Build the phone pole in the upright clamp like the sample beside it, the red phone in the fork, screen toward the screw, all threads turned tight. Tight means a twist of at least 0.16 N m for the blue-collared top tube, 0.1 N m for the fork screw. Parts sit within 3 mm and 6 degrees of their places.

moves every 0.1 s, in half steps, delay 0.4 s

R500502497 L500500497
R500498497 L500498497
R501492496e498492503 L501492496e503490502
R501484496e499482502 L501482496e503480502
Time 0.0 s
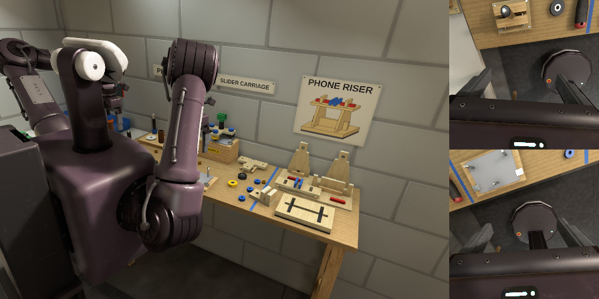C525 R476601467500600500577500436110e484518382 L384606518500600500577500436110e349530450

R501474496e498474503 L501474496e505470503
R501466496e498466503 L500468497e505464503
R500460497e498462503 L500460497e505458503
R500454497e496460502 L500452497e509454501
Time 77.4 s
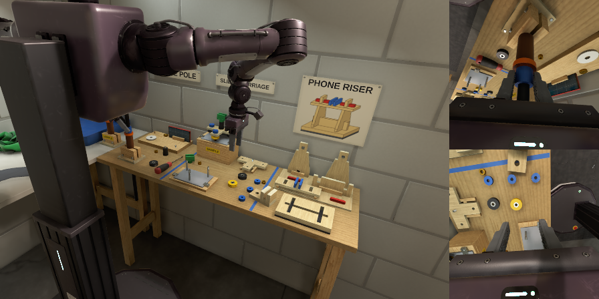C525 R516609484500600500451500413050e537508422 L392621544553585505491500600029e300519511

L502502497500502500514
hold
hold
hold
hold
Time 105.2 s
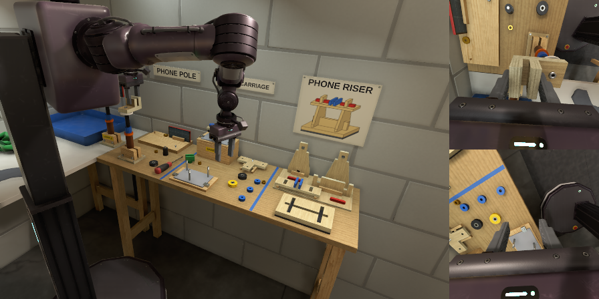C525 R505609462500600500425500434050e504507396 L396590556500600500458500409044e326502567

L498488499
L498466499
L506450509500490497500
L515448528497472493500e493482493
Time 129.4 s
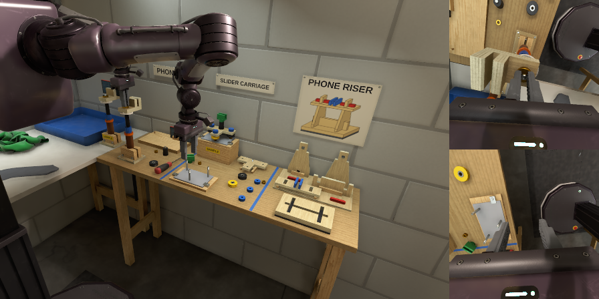C525 R473609463500600500451500413050e494507401 L391590544500600499451499413009e326491519

L496502499501618498500e502506501
L496502499501618498500
L496502499500616500500e506498499
L496502499502616501500e503506502
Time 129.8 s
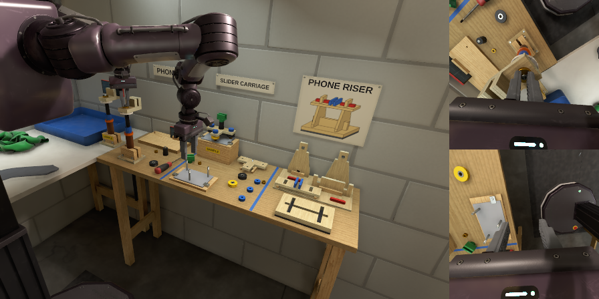C525 R473609463500600500451500413050e494507401 L391590544499600499401499483009e327491519

L496502499501618498500
L496502499500618500500e506498499
L496502499502618501500e504504501
L496502499500616500500e503500500
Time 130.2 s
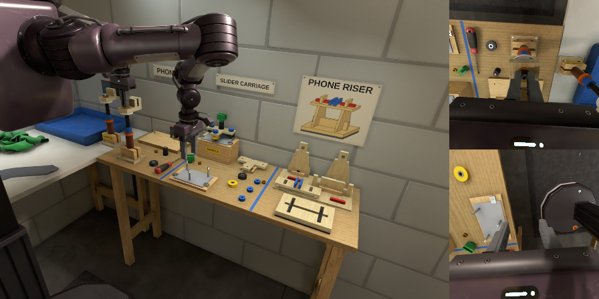C525 R473609463500600500451500413050e494507401 L391590544499600500418500557009e327491519

L496502499500616500500e503500500
L496502499500618500500
L496500499500618500500
L496500499501610498510
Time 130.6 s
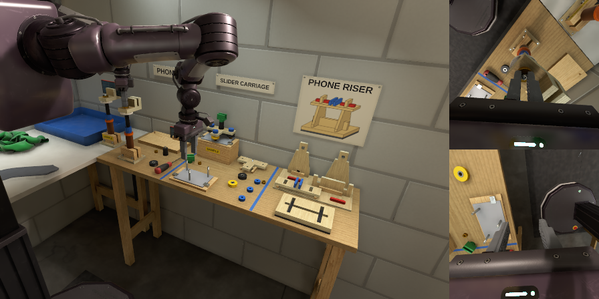C525 R473609463500600500451500413050e494507401 L391590544500600500505500600009e326491519

L496500499501568498509
L496500499502522501500
hold
L496500499500500500500
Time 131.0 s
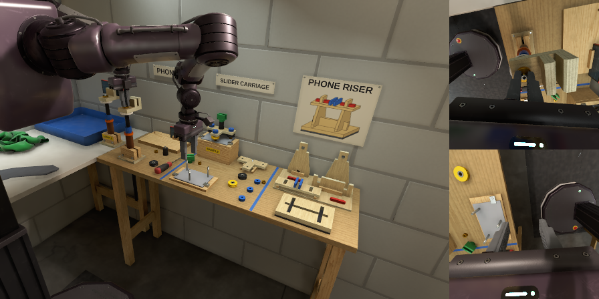C525 R473609463500600500451500413050e494507401 L391591544500600500580500560009e327487517

L498502499
hold
hold
hold
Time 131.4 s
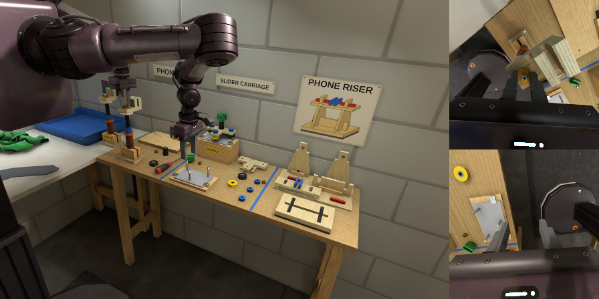C525 R473609463500600500451500413050e494507401 L390590544500600500590500543018e328486517

hold
hold
hold
L498504499
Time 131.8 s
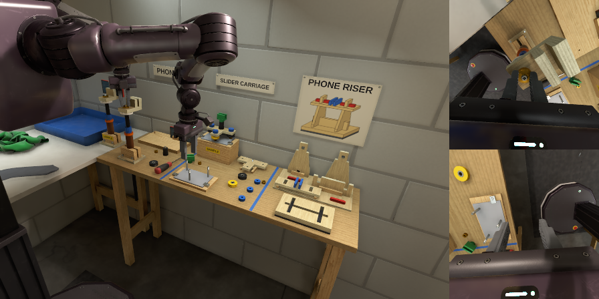C525 R473609463500600500451500413050e494507401 L390590544500600500590500543018e328486517

hold
hold
L497502498
L497502498500492500500
L498500499500450500500
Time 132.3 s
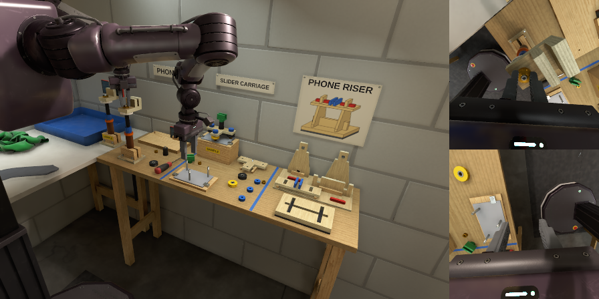C525 R473609463500600500451500413050e494507401 L391590544500600500590500543018e328487517

L498500499501406498500
L496500499500386500500
L494498498500384500500
L497498498500384500500
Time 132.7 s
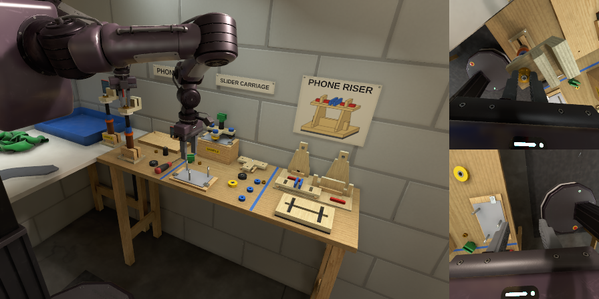C525 R473609463500600500451500413050e494507401 L391590544500600500582500557018e328488517

L497500498500382500500
L497502498500384500500
L496502499500384500500e499516504
L496500499500382500500e504504501
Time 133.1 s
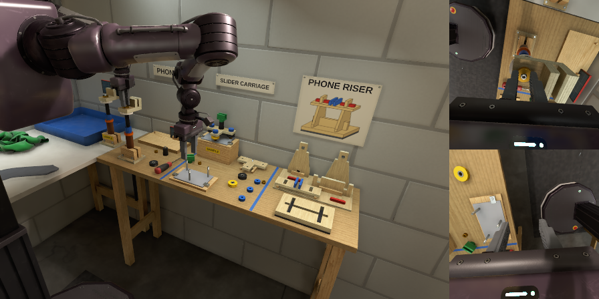C525 R473609463500600500451500413050e494507401 L391590544500600500509500600018e325494520

L497500498500382500500e508496499
L500500497500384500500e506498499
L500500497500384500500e506498499
L497502498500384500500e503500500
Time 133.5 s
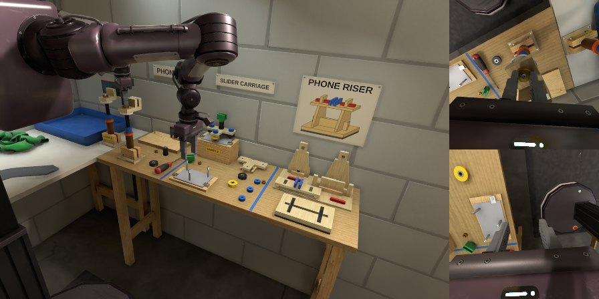C525 R473609463500600500451500413050e494507401 L390590544499600500428500569018e324498521

L496500499500384500500e506498499
L496502499500382500500e504504501
L498502499500382500500e507500500
L497502498500384500500e507500500
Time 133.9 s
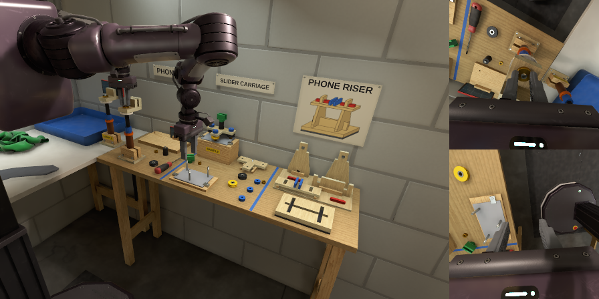C525 R473609463500600500451500413050e494507401 L391590544500600499401500488018e324497521

L498500499500384500500e506498499
L497502498500382500500e504504501
L497500498500382500500e506498499
L497502498500382500500
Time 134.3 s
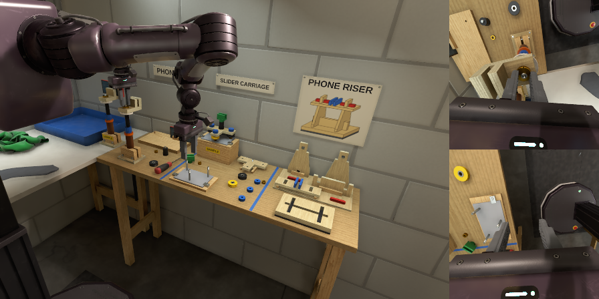C525 R473609463500600500451500413050e494507401 L391590544500600499438499421018e324498521

L498502499500384500500e503500500
L496504499498384499500
L497502498500392500481e500514503
L496504499500432500500
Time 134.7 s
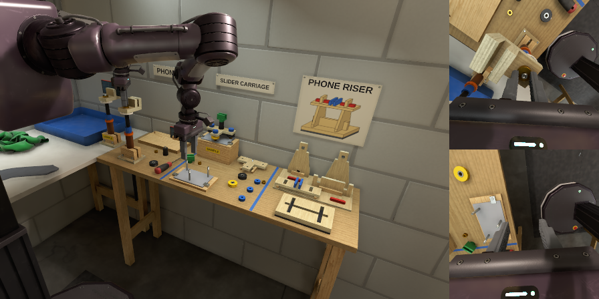C525 R473609463500600500451500413050e494507401 L391589544500600500533500406018e323499521

L498502499500476500500
L497502498
hold
hold
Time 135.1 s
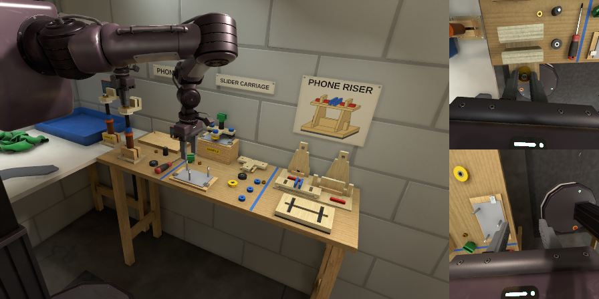C525 R473609463500600500451500413050e494507401 L391590544500600500588500452018e323501522

hold
hold
hold
hold
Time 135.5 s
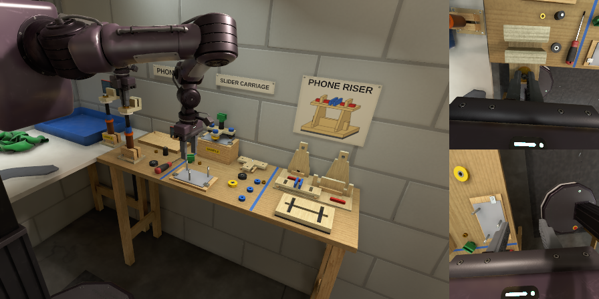C525 R473609463500600500451500413050e494507401 L391590544500600500589500454009e323501522

L496500499
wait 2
L496500499500550500500e513468492
L494500498500600500500
L494500498500616500500
L494500498500618500500
L494500498501618498500
L494500498501616498500e517472490
L494500498502616501500e519478491
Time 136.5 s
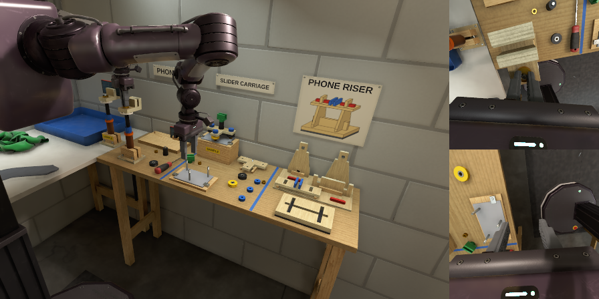C525 R473609463500600500451500413050e494507401 L391590544500600499557499418009e324495520

L494500498502618501500e514496498
L496500499502618501500e507504500
L496500499500618500500
L496500499500616500500e508498499
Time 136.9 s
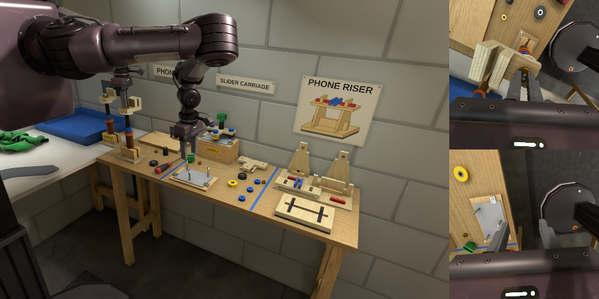C525 R473609463500600500451500413050e494507401 L391590544501600499483499401009e325491519

L496500499503616500500e503504502
L496500499501618498500
L496500499500618500500e506498499
L496500499502618501500e504504501
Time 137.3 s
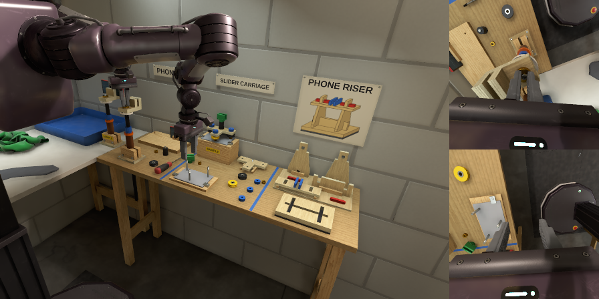C525 R473609463500600500451500413050e494507401 L391590544500600499408499462009e326491519

L496500499500616500500e504498498
L496500499500616500500e504498498
L496500499501618498500e503500500
L496500499500618500500e503500500
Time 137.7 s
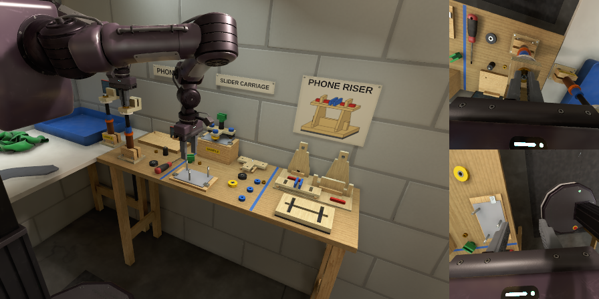C525 R473609463500600500451500413050e494507401 L391590544499600500412499548009e326491519

L496500499500618500500e506498499
L496500499500618500500e506498499
L496500499500616500500e504502501
L496500499500616500500
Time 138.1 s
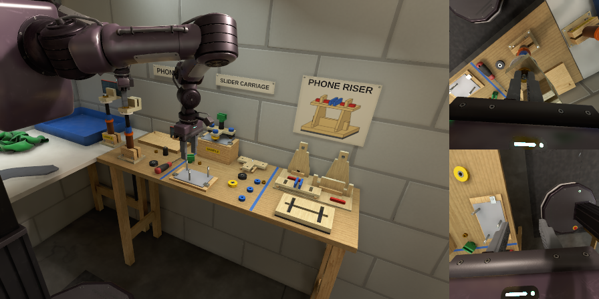C525 R473609463500600500451500413050e494507401 L391590544500600500471500596009e326490519

L497500498501610498510
L497500498500568500509
L496500499500524500500
hold
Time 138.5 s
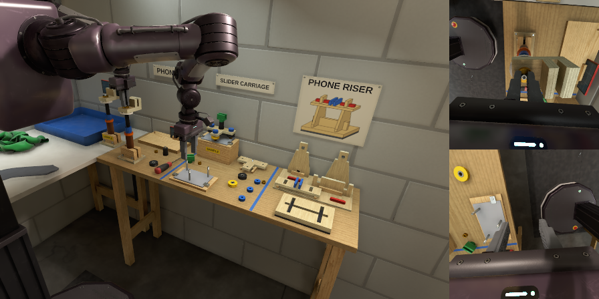C525 R473609463500600500451500413050e494507401 L391590544500600500565500576009e326490518

hold
L497502498
hold
hold
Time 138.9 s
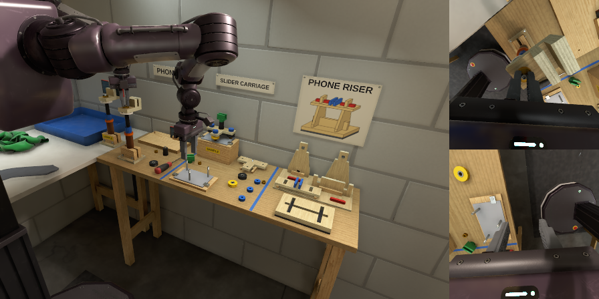C525 R473609463500600500451500413050e494507401 L391590544501600500591499542010e327488518

hold
hold
L497500498500450500500
L497498498500400500500
L496498499500384500500
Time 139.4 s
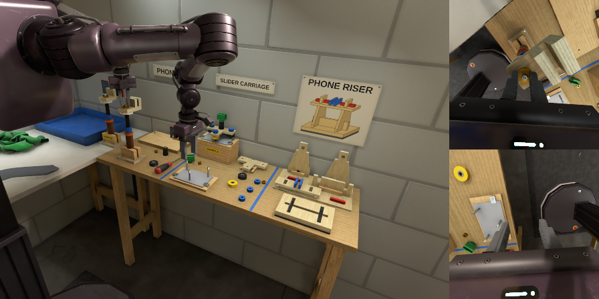C525 R473609463500600500451500413050e494507401 L390590544500600500590499543018e327488518

L496500499500384500500
L497502498500384500500
L497500498500384500500
L496500499500382500500e501520506
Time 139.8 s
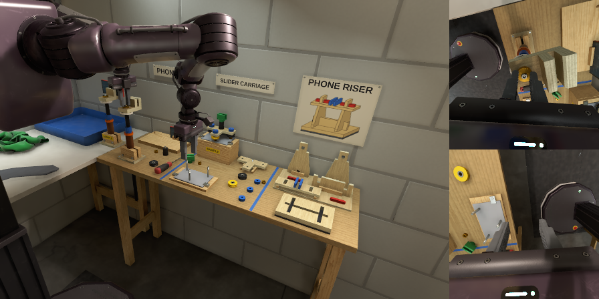C525 R473609463500600500451500413050e494507401 L391590544500600501560499580018e326490519

L497502498500382500500e504504501
L497502498500384500500e508498499
L498500499500384500500e508498499
L498500499500382500500e504504501
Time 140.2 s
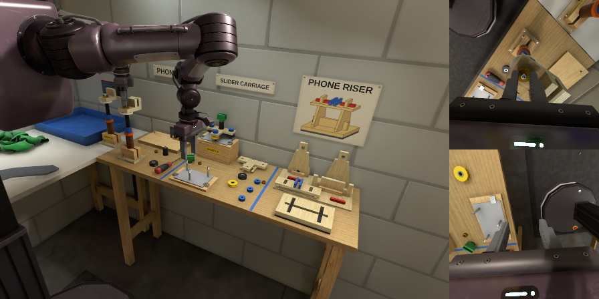C525 R473609463500600500451500413050e494507401 L390589544500600500476500597018e324497521

L497502498500382500500e506498499
L497502498500382500500e506496499
L497500498500384500500e506498499
L497502498500384500500e503500500
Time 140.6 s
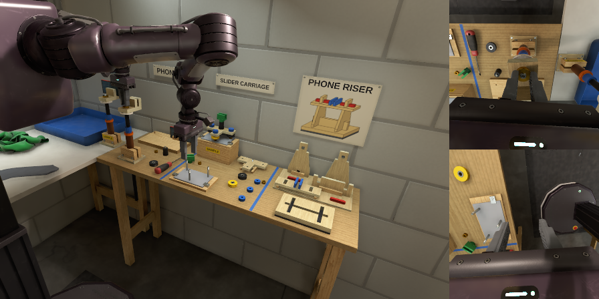C525 R473609463500600500451500413050e494507401 L390589544499600500409499542018e324497521

L497502498500382500500e504504501
L498500499500384500500e506498499
L498502499500384500500e504504501
L498502499500382500500e503500500
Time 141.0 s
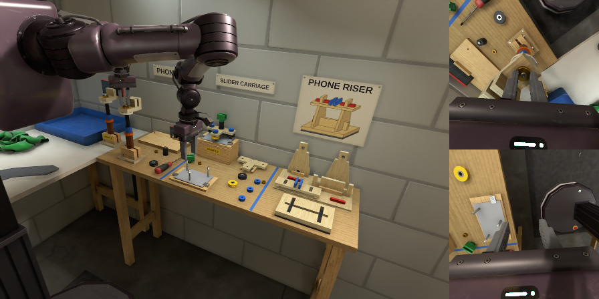C525 R473609463500600500451500413050e494507401 L390590544500600499416499446018e324497521

L496502499500382500500e504502501
L497500498500384500500e503498500
L497504498500384500500e504504501
L497504498500384500500e503500500
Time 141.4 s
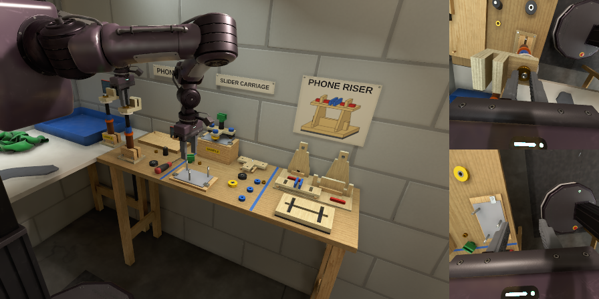C525 R473609463500600500451500413050e494507401 L391590544500600499490499401018e323498521

L497504498500390500481e503500500
L498502499500432500500
L498502499500476500500
hold
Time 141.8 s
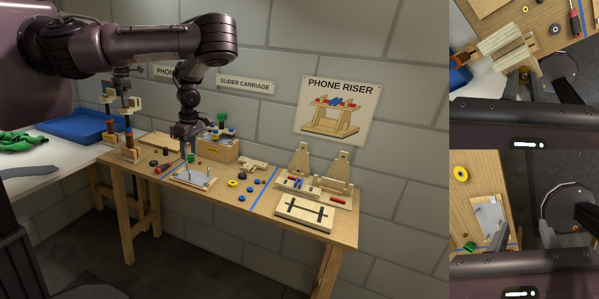C525 R473609463500600500451500413050e494507401 L390590544500600500571500429018e323498521

hold
hold
hold
hold
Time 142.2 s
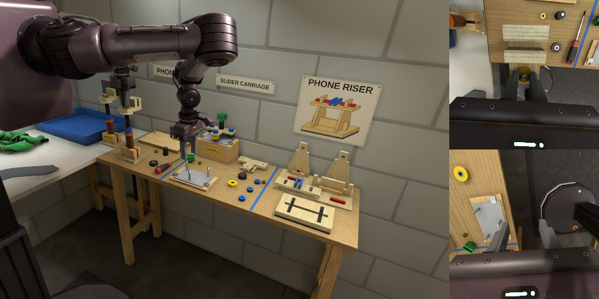C525 R473609463500600500451500413050e494507401 L391590544500600500589500454011e323499521

L496500499500550500500
L496500499500600500500
L496500499500616500500e513472492
L496500499501616498500
L496500499500618500500e515470489
L496500499500618500500
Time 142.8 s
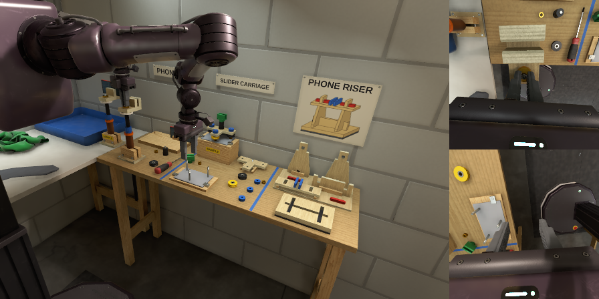C525 R473609463500600500451500413050e494507401 L391590544500600500574500432009e324497521

L496500499502616501500e512486494
L496500499502616501500e506498499
L496500499500616500500
L496500499501618498500e506498499
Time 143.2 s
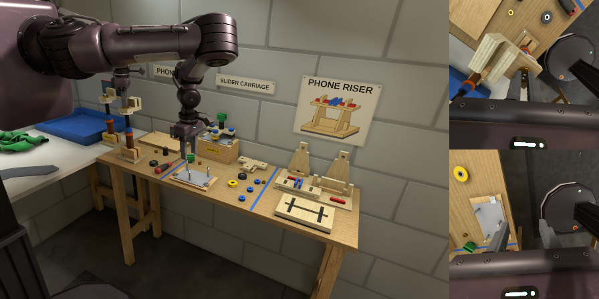C525 R473609463500600500451500413050e494507401 L391590544500600499494499400009e326491519

L496500499501618498500e500506503
L496500499500618500500
L496500499500616500500e506498499
L496500499501616498500e502506501
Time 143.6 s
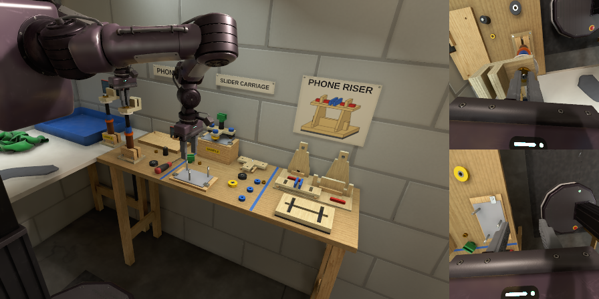C525 R473609463500600500451500413050e494507401 L391590544500600499419499442009e326491519

L496500499501616498500
L496500499501616498500e506498499
L496500499500618500500e503506502
L496500499500618500500e503500500
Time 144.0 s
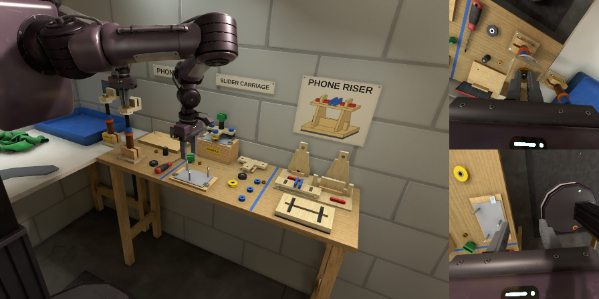C525 R473609463500600500451500413050e494507401 L391590544499600499404499527009e326491519

L496500499501616498500e506498499
L496500499501616498500e503498500
L496500499500618500500e503500500
L496500499502618501500e506500499
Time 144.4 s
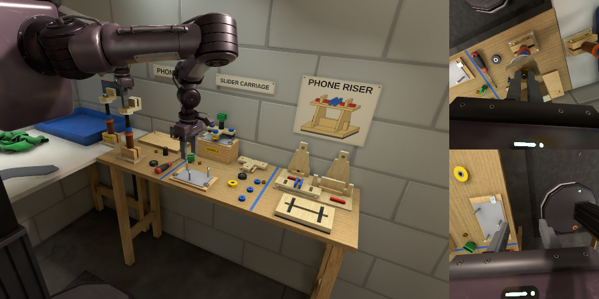C525 R473609463500600500451500413050e494507401 L391590544499600500451500587009e326491519

L496500499502616501500
L496500499500610500510e512486494
L496500499500568500509
L496500499500524500500
